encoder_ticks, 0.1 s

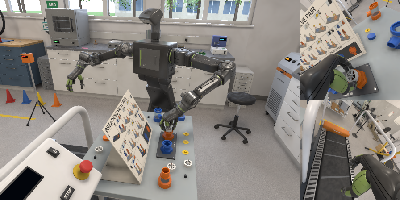R joints 21 68 -14 120 -128 78 -137, 453 -363 180, 1 3 -100, 99 -15 1, 64, tips 15 7 124, 24 86 126, 6 86 125, -10 41 66, -22 39 59. L joints 82 79 -106 107 107 -37 -43, 407 314 72, -1 0 -100, -56 83 1, 33, tips 15 -22 124, 23 -70 125, 6 -70 124, -10 -43 56, -22 -42 51. Torso joints 460. Base. Camera 1289 674 692, -79 -44 -43, -50 87 3
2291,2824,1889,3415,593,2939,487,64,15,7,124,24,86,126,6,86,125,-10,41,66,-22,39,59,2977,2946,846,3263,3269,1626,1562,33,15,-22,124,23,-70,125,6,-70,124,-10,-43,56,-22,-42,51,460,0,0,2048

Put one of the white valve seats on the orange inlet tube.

2292,2824,1889,3415,593,2939,487,64,15,7,124,24,86,126,6,86,125,-10,41,65,-21,39,59,2978,2947,847,3265,3263,1621,1568,19,16,-26,123,23,-69,125,6,-69,124,-10,-43,55,-22,-42,51,460,0,0,2048
